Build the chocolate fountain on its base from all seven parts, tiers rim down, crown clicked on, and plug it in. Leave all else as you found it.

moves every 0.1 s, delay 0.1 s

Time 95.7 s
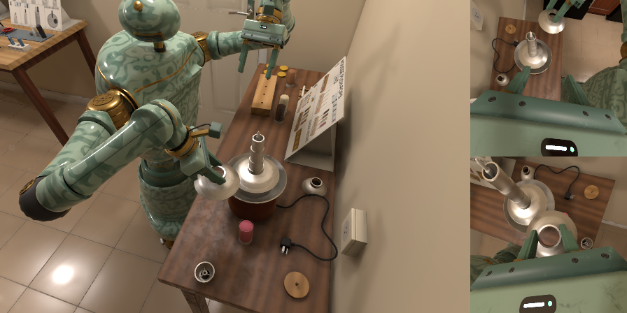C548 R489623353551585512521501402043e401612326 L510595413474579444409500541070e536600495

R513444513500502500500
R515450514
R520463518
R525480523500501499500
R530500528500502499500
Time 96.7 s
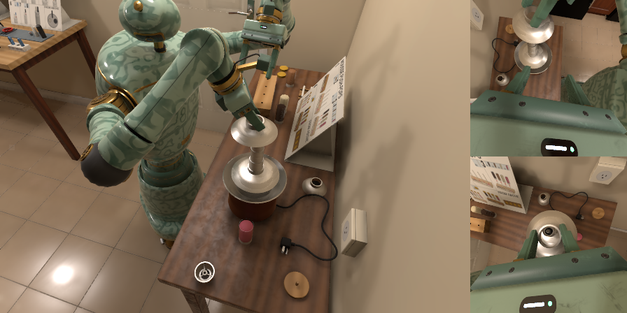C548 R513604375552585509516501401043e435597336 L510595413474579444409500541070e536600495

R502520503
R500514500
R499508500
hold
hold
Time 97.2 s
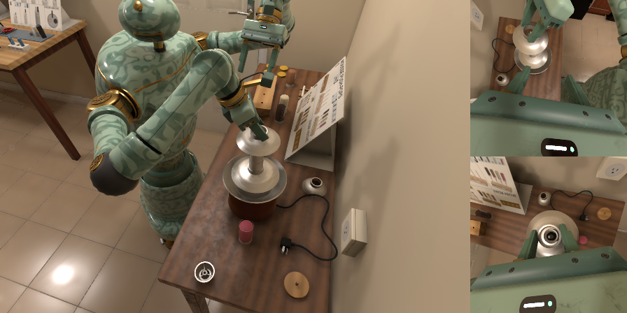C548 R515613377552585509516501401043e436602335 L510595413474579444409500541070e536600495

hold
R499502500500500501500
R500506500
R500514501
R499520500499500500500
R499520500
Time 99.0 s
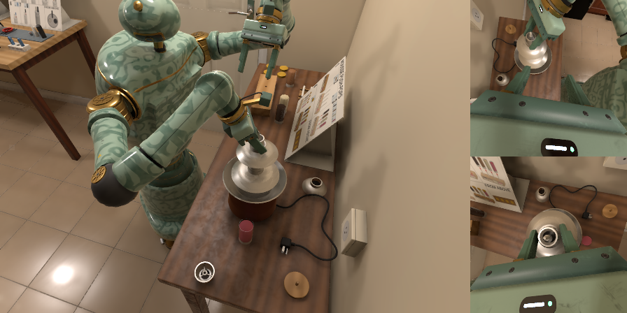C548 R515626377552585509516501401043e434610332 L510595413474579444409500541070e536600495

R499505501
R499505500
R500505500
R500505500
R499505501
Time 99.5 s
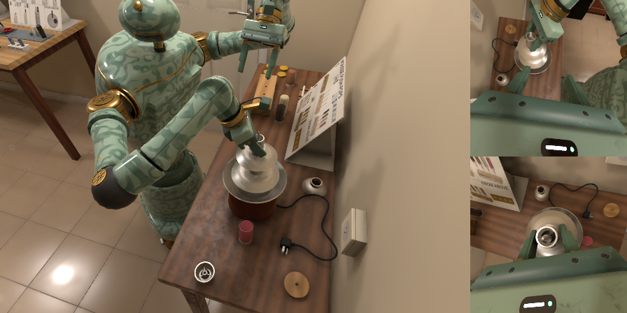C548 R515629377552585509516500401043e434611332 L510595413474579444409500541070e536600495

R499505500
R499505500
R500505501
R500505501
R499505501
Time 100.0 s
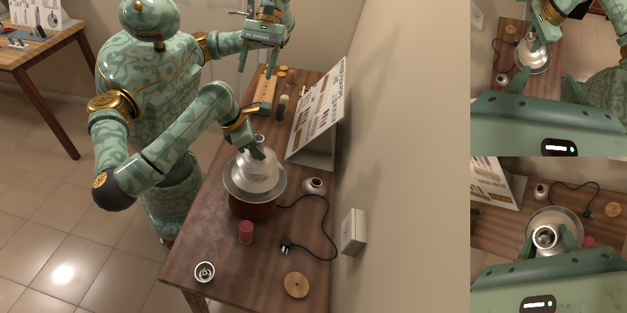C548 R515632377552585509516501401043e434613332 L510595413474579444409500541070e536600495

R499505500
R500505500
R500505500
R499505500
R499505500
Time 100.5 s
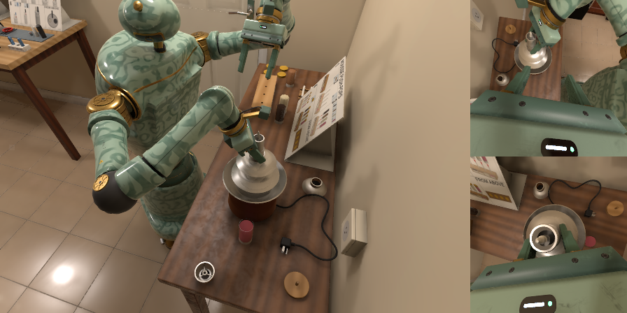C548 R515635377552585509516501401043e433615331 L510595413474579444409500541070e536600495

R499505501
R499504501
R500499500500500500500
hold
hold
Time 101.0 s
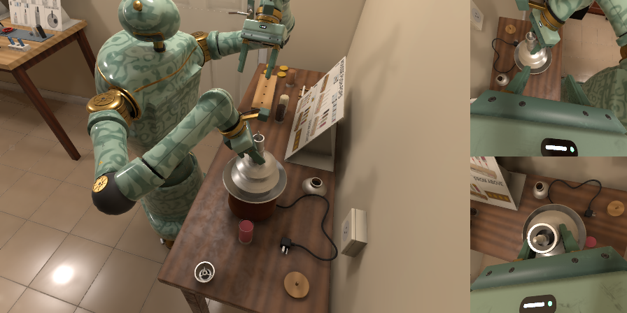C548 R515636377552585509516500401043e433616331 L510595413474579444409500541070e536600495

hold
hold
hold
R499499501500500500522 L504506498500496500500
R499500501 L511514495501492500500
L520526492502486501500
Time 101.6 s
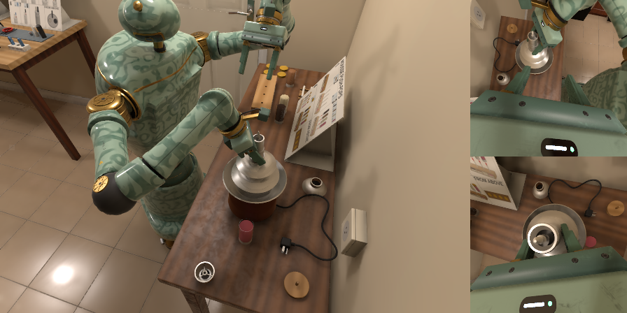C548 R515636377552585509516500401063e433616331 L511597412477579443407500538070e536601495

R499499500 L527536489503480501500
R497495500 L533544487504475501500
R495491500 L536548485504472501500
R490485499 L538550485504471501500
R485479498 L538550485504471501500e501524494
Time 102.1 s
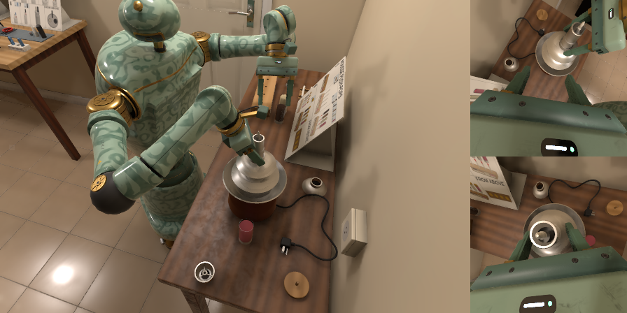C548 R514634377552585509516500401065e432615331 L527618405499582443400496497070e538610497

R479472498500501499500 L537550486504471501500e499524490
R473466497 L538551486504471501500
R466462497501501498500 L538550487504471500500
R461461497501502497500 L537550487504471500500e496506484
R458460497500502496500 L536551487503471501500e495499481
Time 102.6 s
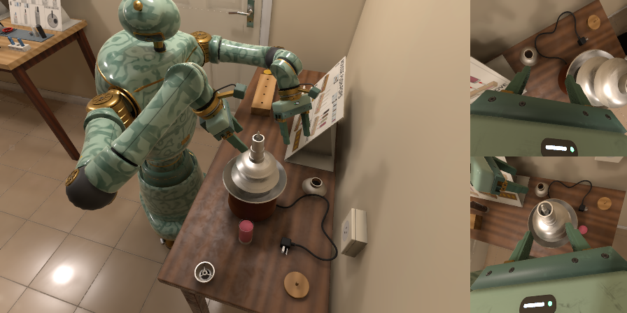C548 R500617375555583508514501401065e424607329 L547646398524587457415496447070e537621491

R457459498500502496500 L536550488503471501500e492496476
R460462498500502497500 L533548490503471501500e489500471
R465467498501502497500 L528546492502471500500e486503468
R474476498 L521542495501474500500e486507470
R483483499500501499500 L515535497501477500500e485507474
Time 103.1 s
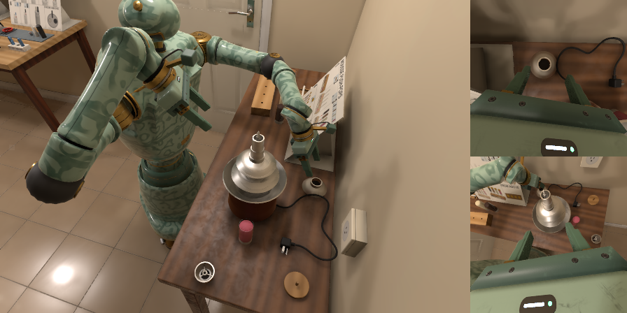C548 R480598374561579507510500401065e409600329 L564673392539590479454500411070e532622477

R492491500 L509526499500482499500
L505516500500488499500
R499500501 L501508501
L500502501500498500500
hold
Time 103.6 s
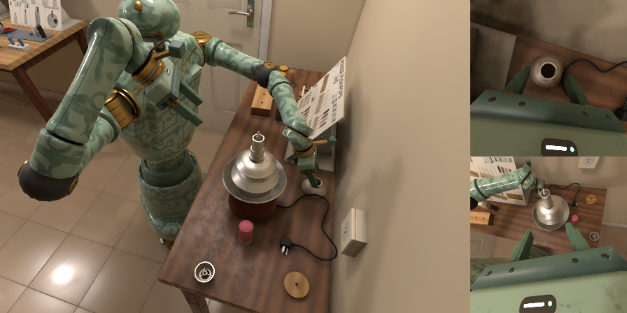C548 R477595373561579506510500400065e407598329 L567683392543590490475501403070e527626468

hold
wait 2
L502503499
L505508498
L507513498
L508515498500500499500
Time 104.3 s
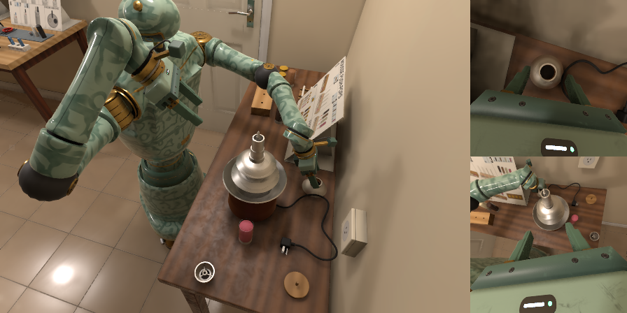C548 R477595373561579506510500400065e407598329 L568685392543590490476501403070e526627467

L506513499
L504509499
L502504500
hold
hold
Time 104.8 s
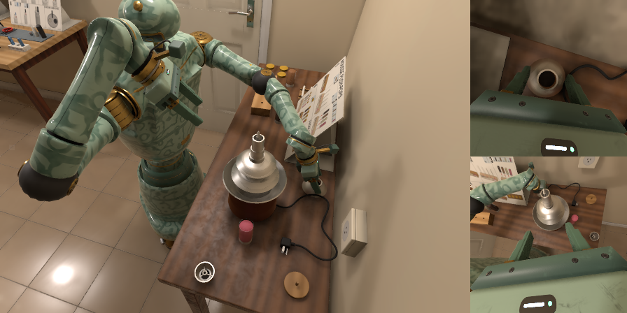C548 R477595373561579506510500400065e407598329 L571691391543589490476501403070e524631464

L500499500500500500460
L500499500500500500460
L500499500500500500460
L499500501500500500490
L499498501500500500490
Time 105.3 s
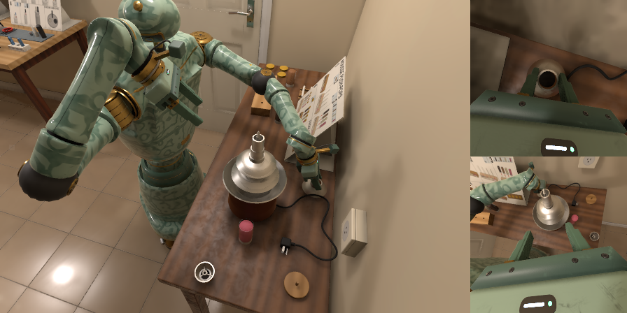C548 R477595373561579506510500400065e407598329 L572691391543589490476501403039e524631464

L500496502500500500490
L501490503
L500483503500501500500
L496474502500503500500
L491466499500505500500
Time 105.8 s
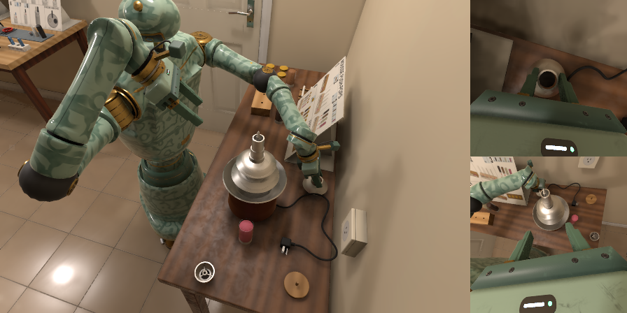C548 R477595373561579506510500400065e407598329 L572687392544589490475501403039e525628466

L485457496500509500500
L478451493500513500500
L473448492500516501500
L470447492500518501500
L470446491500519500500
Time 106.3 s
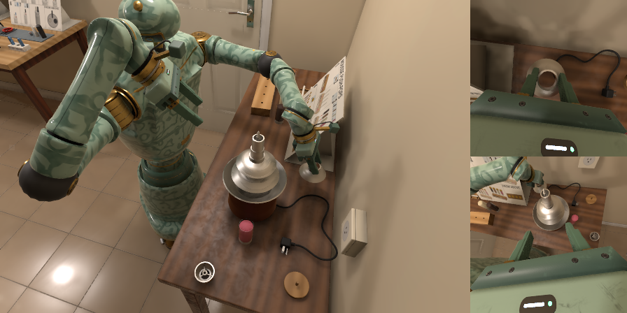C548 R477595373561579506510500400065e407598329 L563665389541589481457501410039e529615471

L469446491500519500500
L469446491500519501500
L469445491500519500500
L469445491500519500500
L468446491500519500500
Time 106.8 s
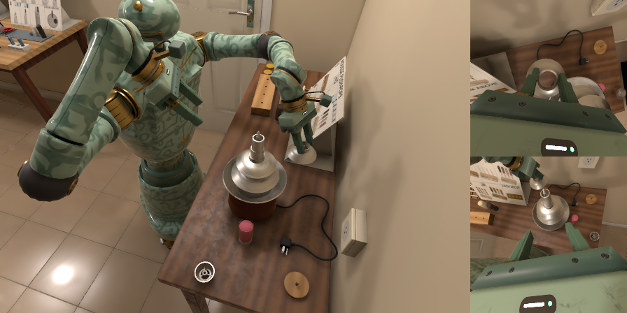C548 R477595373561579506510500400065e407598329 L547636384532589468429500430039e527599473

L468446492500519500500
L469446492500519500500
L469450492500518500500
L467457491500518500500
L465471491500518500500
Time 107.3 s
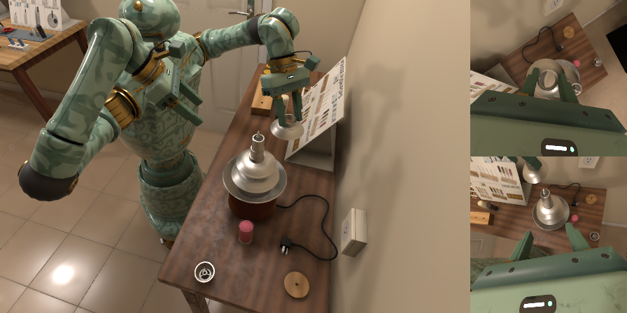C548 R477595373561579506510500400065e407598329 L531608379519590460409500458039e518584470

L464489491500517500500
L468508492500515500500
L475522493500511501500
L484528495499507501500e513519499
L492526498e513519500
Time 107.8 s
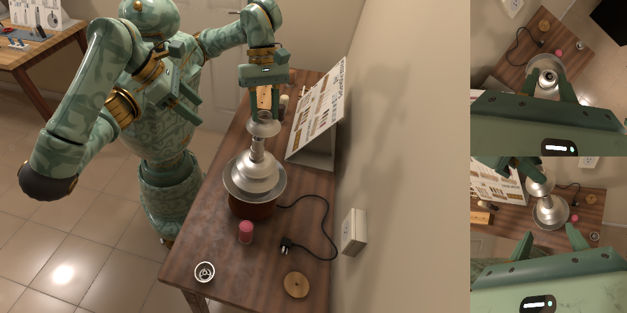C548 R477595373561579506510500400065e407598329 L514605375507590456401500485039e514583466

L497520500500501500500e509514501
L499513501e505508499
L500507501
hold
hold
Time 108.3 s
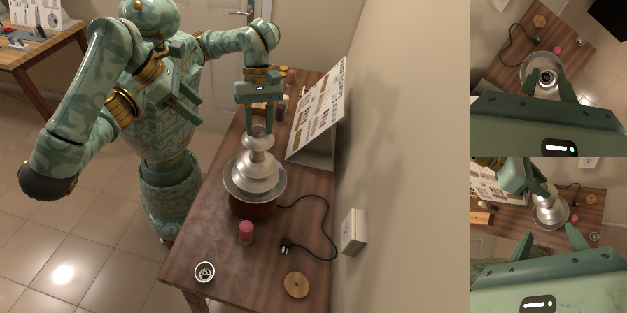C548 R477594373561579506510500400065e407598329 L512614374505589455401500489039e519589466

hold
L499499500
L499500500
L500501499500500501500
L501502498
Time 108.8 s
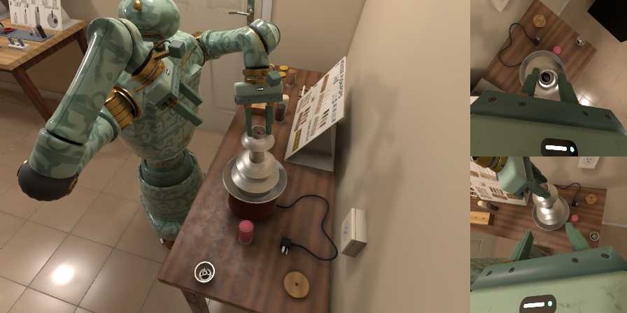C548 R477595373561579506510500400065e407598329 L512615374505589456401500489039e519590466

L500504499
L499505500
L500505501
L500505501
L500505501
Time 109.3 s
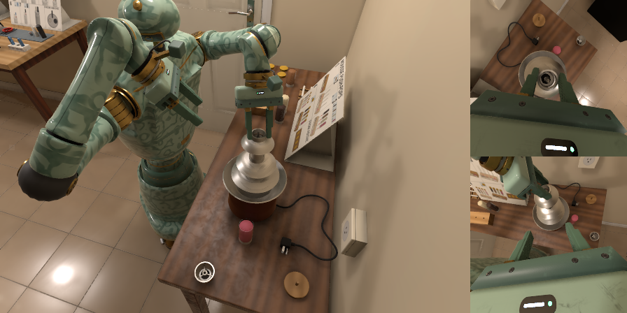C548 R477595373561579506510500400065e407598329 L512617373504590456401499488039e519591466

L499505500
L499505500
L499505500
L500505501
L500505501
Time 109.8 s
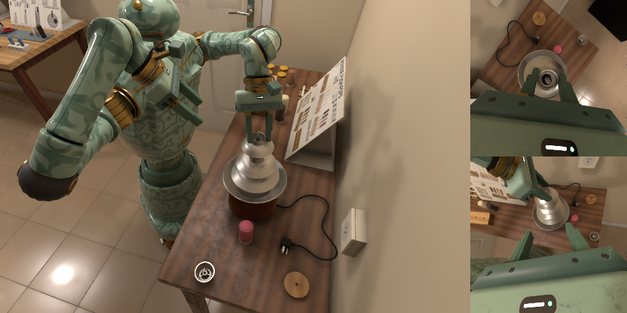C548 R477595373561579506510500400065e407598329 L512620373504590456401499488039e520593466

L500505500
L499505500
L499505500
L500505501
L500505501
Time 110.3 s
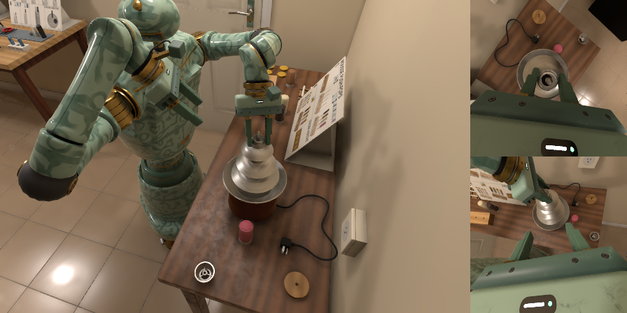C548 R477595373561579506510500400065e407598329 L512624373504590456401499488039e521595466

L500505500
L500505500
L499506501
L500505501
hold
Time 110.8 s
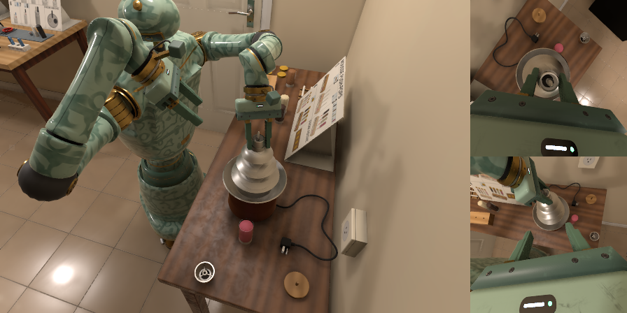C548 R477595373561579506510500400065e407598329 L512627374504589456401499488039e522597467

L500499500
hold
hold
hold
hold
hold
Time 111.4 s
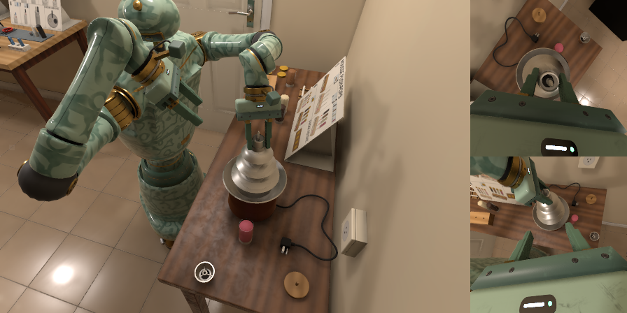C548 R477595373561579506510500400065e407598329 L512627374504590456401499489039e522597467

R499506496500501500515 L500500500500500500522
R499514491
R498524483500502500500
R497534476500503501500 L499498501
R496542471500504501500 L499495502
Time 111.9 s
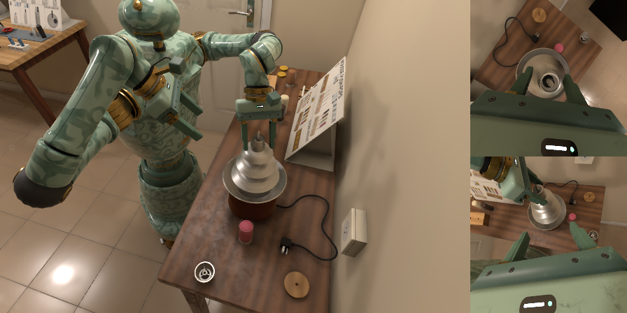C548 R477602368561579505507500400080e402603328 L512627373504590456401499489061e522597467

R496546469500505501500 L499491505
R496548468500505501500 L498485508
R496548467500505501500 L498478512
R496548467500505501500 L498471518497501500500
R496548467500505501500 L498466523494502499500
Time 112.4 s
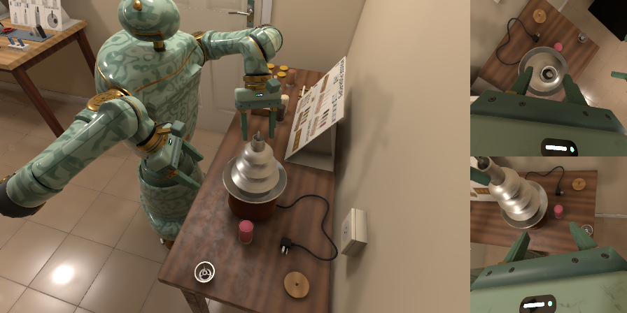C548 R475628351560580500499501400080e382615329 L512619377504589455401499489061e522593469

R497548467500505501500 L499463529490503499500
R497548467499505501500 L499462534488503499500
R497548467499505501500 L499464540486504499500
R496547467500505500500 L499468543485504499500
R496547467500505500500 L499477543485504499500
